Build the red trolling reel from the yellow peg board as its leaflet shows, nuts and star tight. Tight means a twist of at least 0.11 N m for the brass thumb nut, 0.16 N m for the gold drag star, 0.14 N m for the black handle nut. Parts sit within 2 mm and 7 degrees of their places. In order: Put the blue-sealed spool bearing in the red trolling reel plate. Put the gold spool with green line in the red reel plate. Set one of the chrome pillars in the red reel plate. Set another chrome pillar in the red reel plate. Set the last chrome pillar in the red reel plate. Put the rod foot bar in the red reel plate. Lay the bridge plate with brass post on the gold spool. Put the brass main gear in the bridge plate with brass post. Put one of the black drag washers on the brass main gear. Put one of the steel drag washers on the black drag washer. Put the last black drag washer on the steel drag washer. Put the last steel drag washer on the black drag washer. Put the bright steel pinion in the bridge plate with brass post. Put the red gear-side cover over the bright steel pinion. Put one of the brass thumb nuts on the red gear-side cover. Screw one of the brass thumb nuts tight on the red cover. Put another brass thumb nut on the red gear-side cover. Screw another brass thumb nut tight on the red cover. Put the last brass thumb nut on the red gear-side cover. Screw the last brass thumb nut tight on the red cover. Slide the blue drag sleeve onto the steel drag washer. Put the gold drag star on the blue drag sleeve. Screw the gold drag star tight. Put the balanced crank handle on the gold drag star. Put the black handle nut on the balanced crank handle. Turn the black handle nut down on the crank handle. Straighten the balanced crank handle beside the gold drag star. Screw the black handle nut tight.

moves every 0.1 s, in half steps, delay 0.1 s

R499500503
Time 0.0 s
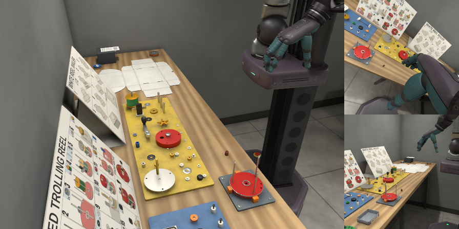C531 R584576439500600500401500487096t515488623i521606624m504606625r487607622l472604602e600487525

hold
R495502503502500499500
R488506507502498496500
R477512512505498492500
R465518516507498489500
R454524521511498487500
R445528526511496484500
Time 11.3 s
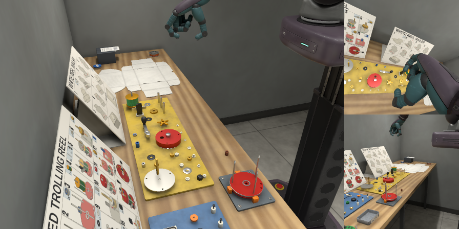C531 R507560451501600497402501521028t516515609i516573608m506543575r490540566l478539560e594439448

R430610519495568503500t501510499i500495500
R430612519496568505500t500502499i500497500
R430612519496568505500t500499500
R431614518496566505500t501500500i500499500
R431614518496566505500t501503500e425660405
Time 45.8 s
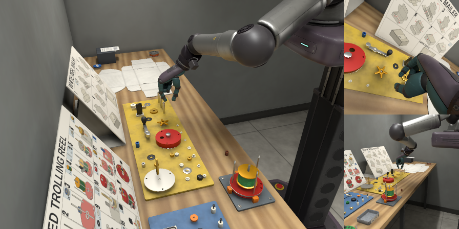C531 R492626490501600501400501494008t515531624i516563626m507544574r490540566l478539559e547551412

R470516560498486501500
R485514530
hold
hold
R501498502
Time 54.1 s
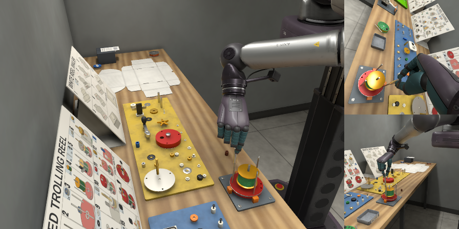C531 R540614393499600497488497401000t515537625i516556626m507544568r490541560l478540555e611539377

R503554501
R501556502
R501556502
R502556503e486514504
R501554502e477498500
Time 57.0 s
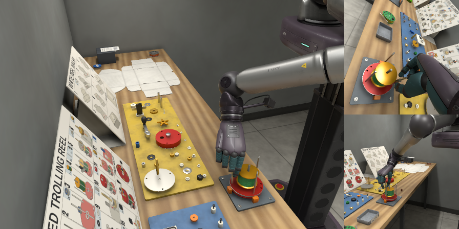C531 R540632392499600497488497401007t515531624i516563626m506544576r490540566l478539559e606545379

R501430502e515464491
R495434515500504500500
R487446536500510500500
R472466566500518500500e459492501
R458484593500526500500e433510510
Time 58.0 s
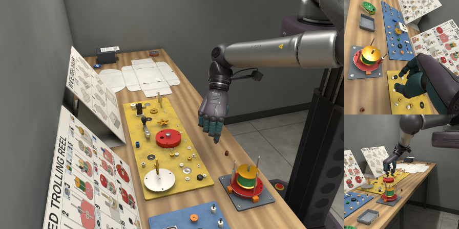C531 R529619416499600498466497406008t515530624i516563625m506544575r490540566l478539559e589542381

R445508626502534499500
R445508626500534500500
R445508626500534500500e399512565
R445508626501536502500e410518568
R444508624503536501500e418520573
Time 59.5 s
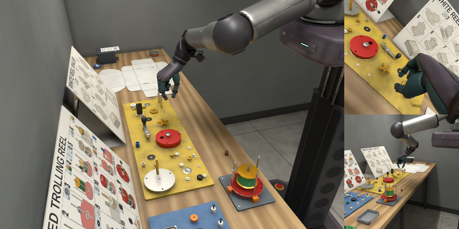C531 R493625493500600500411500455008t515530624i516563625m506544575r490540566l478539559e536547428

R459510595501526502500
R471514569500520500500
R484514540
R492510519
hold
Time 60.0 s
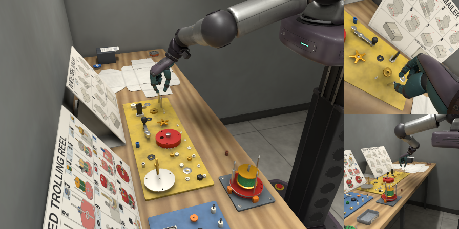C531 R484628511500600499404500472008t515530624i516563625m506544575r490540566l478539559e531548442

hold
hold
R502514499
R503528501
R503540501501500502500
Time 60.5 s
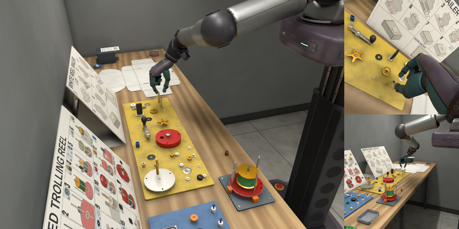C531 R484629511500600500404500472008t515530624i516563625m506544575r490540566l478539559e531548443

R503540501e508524505
R502532499e507522503
R500522500
hold
hold
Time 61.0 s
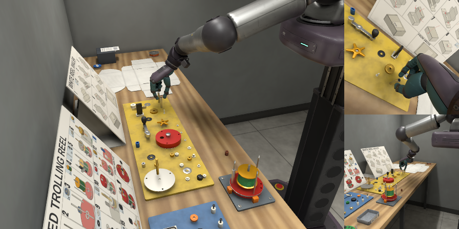C531 R484636511500600500404500472008t515530624i516563625m506544575r490540566l478539559e532553444

R503500501
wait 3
Rt500505500i500495500
hold
Rt500505500i501495500
Rt500505500i501494500
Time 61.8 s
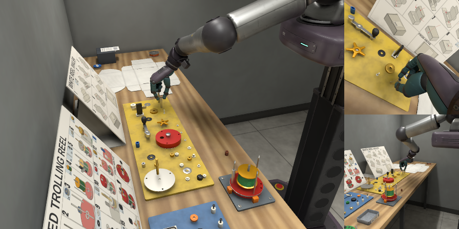C531 R484637511500600500404500472003t515534624i516559626m506544574r490540566l478539559e532553445

Rt500505500
Rt500502499i500497499
Rt501505497i501494497m500500497r500500498l501500498
Rr500500497
Rt501508498i501493498m500500497r500500497l501500497
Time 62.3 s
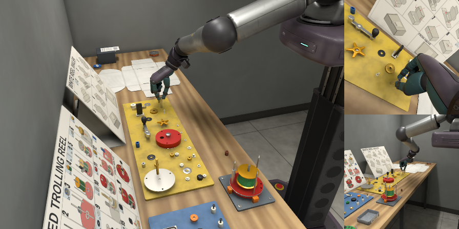C531 R484637511500600500404500472000t515536624i516556626m506544574r490540565l479539559e532553445

Rt500508499m500500497r500500497
Rm500500497r500500497l500500498
Rt500506498i501494498m500500497r500501498l500501498
Rt501505498
hold
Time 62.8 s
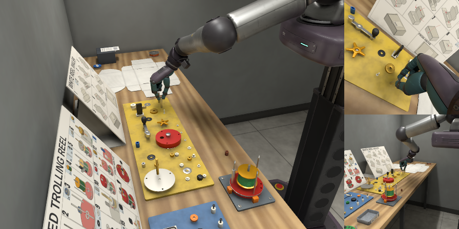C531 R484637511500600500404500472000t515536625i516556626m506544569r490540561l479540555e532553445

Rt501506499
R502494499i501495499
R502482499
R502470499
R501464502
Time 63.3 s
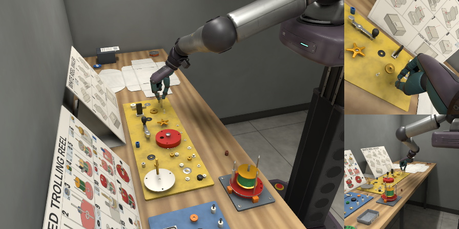C531 R484636511500600500404500472000t515536625i516556626m506544568r490541560l479540554e532552444

R502458499
R504448495e497478483
R513438478e502472464
R528436453e510468438
R542442421e521464410
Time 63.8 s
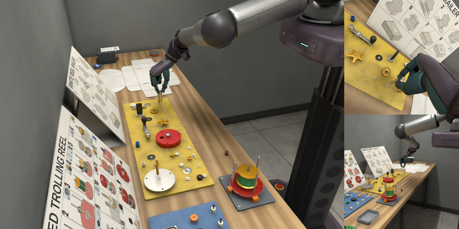C531 R484627510499600500404500472000t515536625i516556626m506544568r490541560l479540554e531548441

R554460400e536474392
R561474384e548476382
R565484379e559478381
R567486378499502498500e567472383
R567488378e576468385
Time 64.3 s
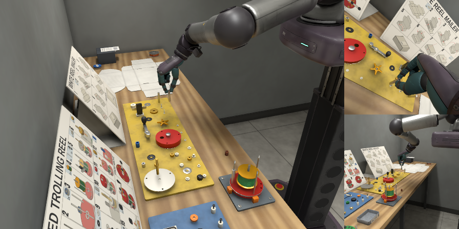C531 R494619491499600500404499472000t515536625i516556626m506544568r490541560l479540554e539542420

R567488378t501506498i501493497e585466389
R565486379t501507498i501492497r500501499e594464392
R566486381m500500499e601460400
R566486381l500500499e610452404
R566488381i501493498e618450413
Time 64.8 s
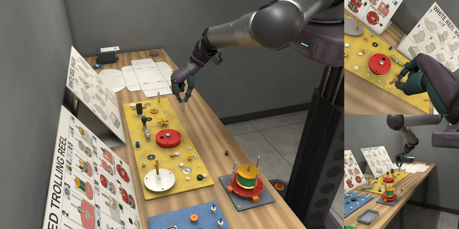C531 R508616465499600500404499473000t515536625i516556626m506544567r490541560l479540554e557535397

R565488379e626444422
R565488379
R565486379e642432441
R566486381e646428452
R566486381t501506498i500494498e650430466
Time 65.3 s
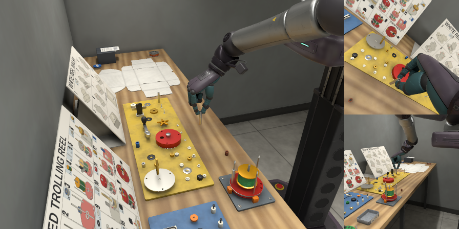C531 R521614440500600500404500473000t515536625i516556626m506544567r490542559l478540554e582523381

R566486381i500495498l500500501e646424480
R566488381m500500501e639420494
R565486379500500500500r500500501e632418507
R567488378e622416518
R565486379e611422527
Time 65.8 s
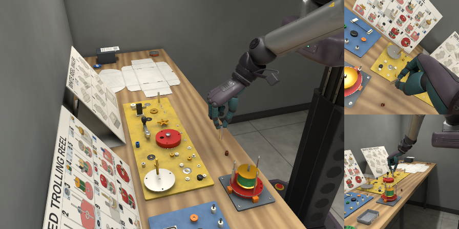C531 R534611415500600500404500473000t515537624i516556626m506544568r490542560l478540554e612508377

R565486379e597426533
R564486385e582434535
R560488390e564440534
R549496410500502500500e545462524
R534510440e529492510
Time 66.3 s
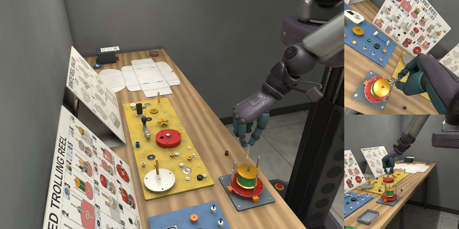C531 R547609390500600500404500473000t516537624i516556626m506544568r490542560l478540554e631493383

R518518468e516510500
Re508514498
hold
hold
hold
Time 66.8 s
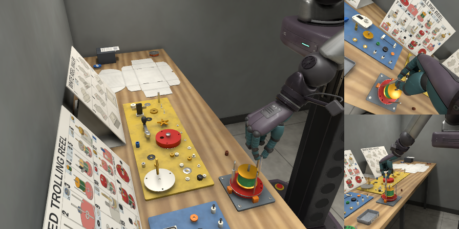C531 R552611382500600500403500474000t516537624i516556626m506544568r490542560l478540554e635493385

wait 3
R499500503
hold
hold
R500498504498500501500
R500498507498500504500
R500498507496500505500
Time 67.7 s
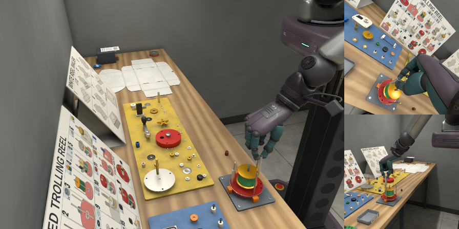C531 R552611382499600500403499474000t516537624i516556626m506544568r490542560l478540554e635493384

R501498506495498508500
R500498504
hold
hold
hold
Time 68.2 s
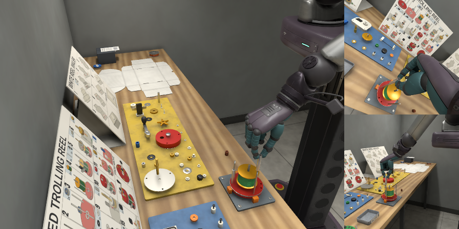C531 R552611382496600498404495474000t516537624i516556626m506544568r490542560l478540554e640498384

hold
R501502502
R504506502
R502508503
hold
R499504503497502499500
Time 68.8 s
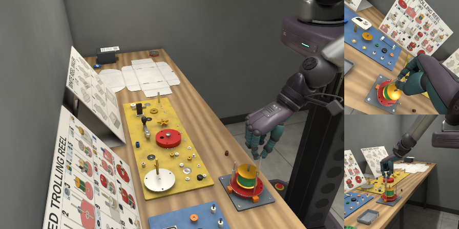C531 R552611383496600498404495474000t516537624i516556626m506544568r490542560l478540554e641499384

R499504503
R499504503
R501504502500500500500
hold
Rt500505499
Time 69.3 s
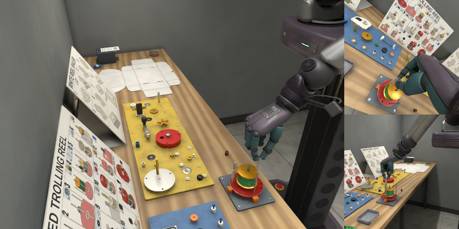C531 R552613383496600497403495474000t516537624i516556626m506544568r490542560l478540554e640500384

hold
hold
R498516501
R498532501
R499548503
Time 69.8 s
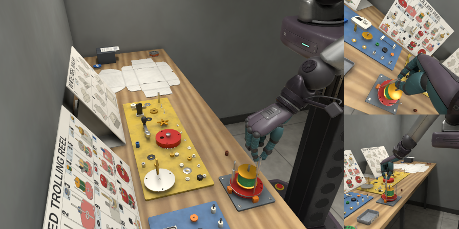C531 R552613383496600497403495474000t515536625i516556626m506544568r490542560l478540554e641501384

R501554502
R501556502
R501558502e510572494
R499556503e511568496
R501554502e511564498
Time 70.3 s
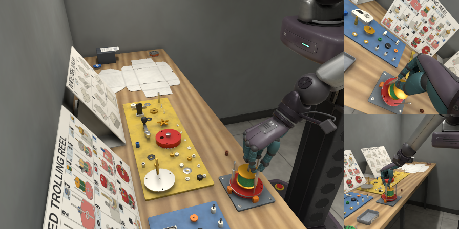C531 R552624383496600497403495474000t515537625i516556626m506544568r490542560l478540554e641513381

R501544502e502550499
R501532502
hold
hold
hold
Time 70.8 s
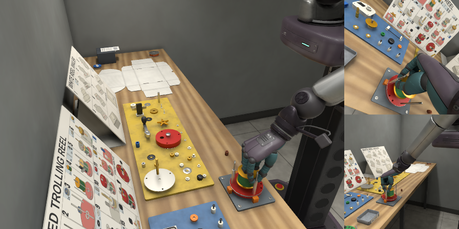C531 R552633383496600497403495474000t515537625i516556626m506544568r490542560l478540554e642523381

hold
Rt500503499i500497499
Rt500499500i500499500
Rt500498500i500502500
Rt500496500i499504500
Rt500495500i499506500m500500502r500500501l500500501
Rm500499503r500499503l500500502
Rt500498500m500499504r500498503
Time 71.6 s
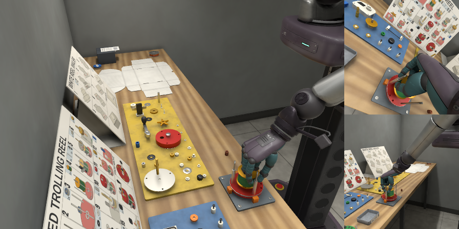C531 R552633383496600497404495474006t515532625i515561626m506544569r490542561l478540555e642523381

Ri500501500m500499503r500499503l500500502
Rm500500502r500500502
Rm500501502r500500502l500500502
hold
Rr500500501l501499502
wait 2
R498476501i500501500
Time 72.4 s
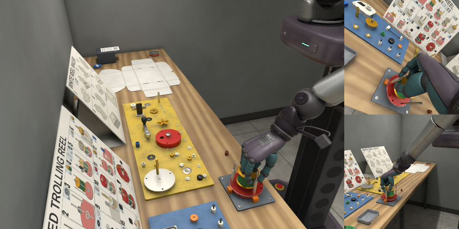C531 R552633383496600497404495474008t515531625i515562626m506544574r490540566l479539560e642523381

R498454501
R499434503
R499430505
R489440525
R476454549e479468496
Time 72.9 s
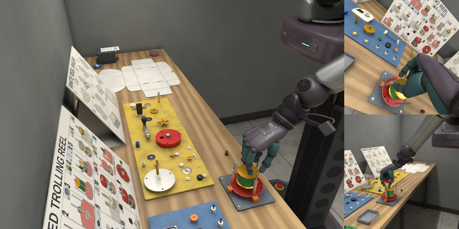C531 R552623383496600497404495474008t515531625i516563626m506544574r490540566l479539560e641513381

R460474582500502500500e462508488
R449490605e444540480
R440502622502504499500e426556474
R436506627e410568475
R437506629501504497500e396574478
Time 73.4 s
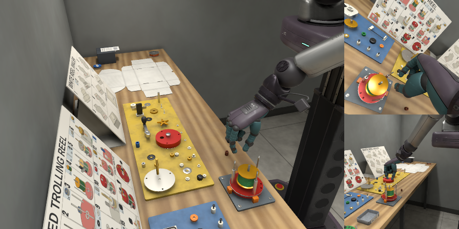C531 R542619401496600498403496476008t515531625i516563626m506544574r490540566l479539560e633514379

R437506629e387580486
R439506628499504498500e377582497
R439508628e372580504
R439506628500504500500e370582517
R439506628e368580528
